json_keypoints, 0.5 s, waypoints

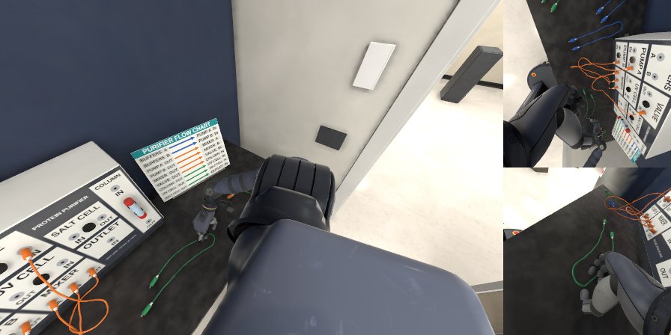R 352 -285 14, -9 3 -100, 26 97 0, 19, tips 17 23 107, 17 71 107, 6 43 72, -10 40 64, -21 39 59. L 462 231 405, 27 -93 -26, -1 -27 96, 21, tips 17 -22 107, 17 -72 108, 6 -43 74, -10 -40 66, -21 -39 59. Base. Head -70 47. Camera 77 -75 769, 23 -64 -74, -94 -34 0
{"right": {"points": [362.7, -287.6, 133.3, 346.4, -303.6, 13.9, 356.7, -265.6, 13.9], "thumb": [16.6, 22.6, 107.1], "index": [16.8, 70.9, 107.3], "middle": [6.3, 43.1, 72.4], "ring": [-9.8, 40.0, 64.5], "little": [-21.0, 39.3, 58.5]}, "left": {"points": [429.5, 342.6, 436.7, 461.4, 225.7, 425.0, 461.8, 236.9, 385.7], "thumb": [17.0, -21.8, 106.7], "index": [16.6, -72.0, 108.0], "middle": [6.5, -43.3, 74.1], "ring": [-9.7, -40.2, 66.0], "little": [-21.1, -39.1, 59.2]}, "base": [0.0, 0.0, 0.000], "head": [-1.222, 0.826]}

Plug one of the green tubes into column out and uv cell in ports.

{"right": {"points": [362.8, -287.6, 141.5, 346.3, -304.6, 22.1, 357.1, -264.7, 22.1], "thumb": [16.6, 21.0, 107.0], "index": [16.1, 71.8, 107.0], "middle": [6.3, 43.5, 74.5], "ring": [-9.8, 40.1, 66.0], "little": [-20.7, 39.4, 59.5]}, "left": {"points": [429.5, 342.6, 436.7, 461.4, 225.6, 425.1, 461.9, 236.9, 385.6], "thumb": [17.0, -21.2, 106.7], "index": [17.0, -72.7, 107.8], "middle": [6.4, -43.3, 74.2], "ring": [-9.8, -40.1, 66.0], "little": [-21.7, -38.9, 59.3]}, "base": [0.1, 0.0, 0.000], "head": [-1.220, 0.826]}
